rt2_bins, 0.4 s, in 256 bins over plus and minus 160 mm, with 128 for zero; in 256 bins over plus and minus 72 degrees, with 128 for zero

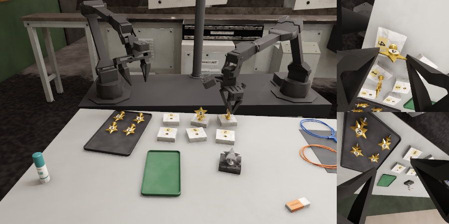R 304 -293 163, 30 22 -93, -60 80 -1, 64. L 365 60 70, -1 2 -100, 99 12 -1, 50. Camera 1206 -180 526, -87 0 -49, 1 100 0

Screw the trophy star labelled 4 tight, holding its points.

0 128 128 128 128 128 128 6 127 128 128 127 130 47 101
